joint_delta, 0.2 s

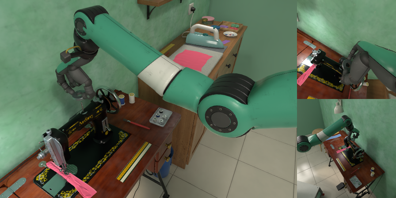R joints -42 51 60 2 -81 -3, 654 552 1028, -9 -9 -99, 70 70 -13, 25, tips 24 26 134, 25 88 135, 9 56 79. Camera 72 460 1437, 77 -19 -61, -24 -97 0

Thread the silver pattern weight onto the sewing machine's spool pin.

R500501476500530499485t501509497i501493498m500500500
